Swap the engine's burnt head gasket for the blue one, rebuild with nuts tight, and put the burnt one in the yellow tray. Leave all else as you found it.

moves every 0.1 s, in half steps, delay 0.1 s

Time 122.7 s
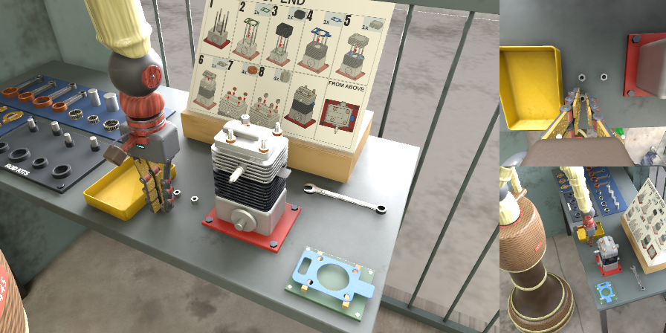C539 R457632386499600500588500453011e441461366

R500496497500500500500
hold
hold
hold
hold
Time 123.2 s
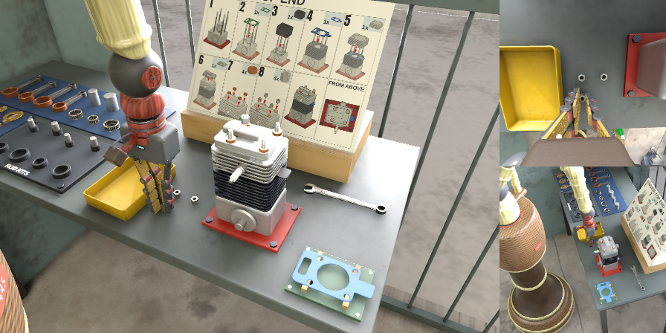C539 R457632386499600500588500453011e441461366

R497496497
R497496497501500499513
hold
hold
hold
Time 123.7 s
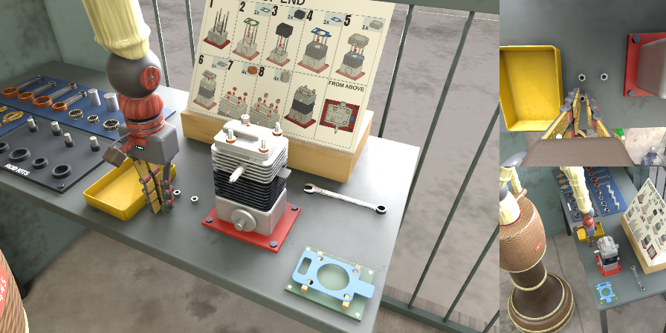C539 R457632386500600500588500453011e441461366

hold
hold
hold
hold
R500478497
R500456497
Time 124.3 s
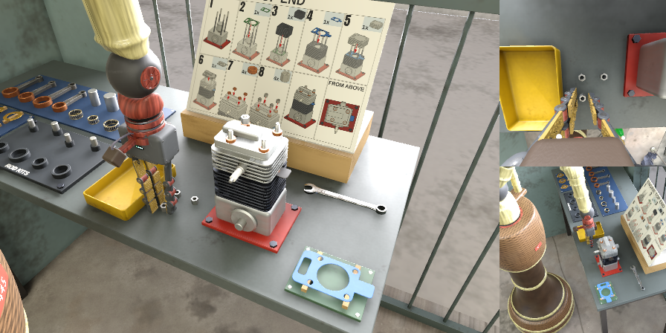C539 R457632386500600500588500453024e441461366

R500424500
R497406497
R499402499
R498414496499502501500
R499432499499516501500
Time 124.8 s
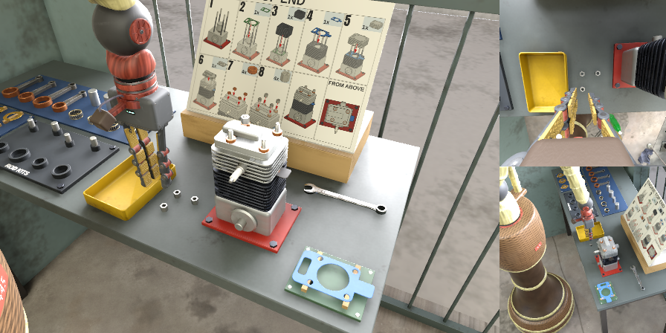C539 R457612386501600501588500453024e435446360

R500444500499534501500
R499438499499564501500
R500422497499588501500
R499406499500604500500
R498404496500612500500
